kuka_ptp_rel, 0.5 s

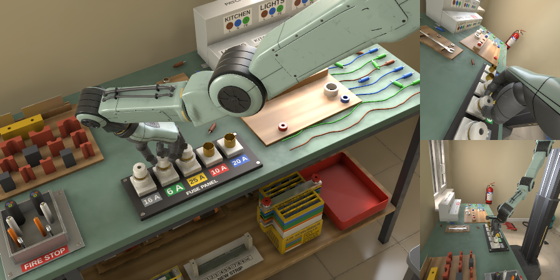R joints -45 41 34 -23 -104 141, 522 305 88, 0 0 -100, -11 -99 0, 24, tips 20 34 148, 31 78 150, 8 77 150, -13 51 67. Torso joints 832. Base. Camera -282 536 975, 64 -29 -71, -47 -88 -6

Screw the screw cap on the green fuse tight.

PTP_REL {A1 -0.93, A2 -4.35, A3 8.48, A4 -3.16, A5 -1.17, A6 -7.33}
GRIP(27.5)
SET_thumb({thumb_x -4.0, thumb_y -19.0, thumb_z 4.7})
SET_index({index_x 1.4, index_y 10.1, index_z 2.5})
SET_middle({middle_x 0.4, middle_y 10.2, middle_z 3.3})
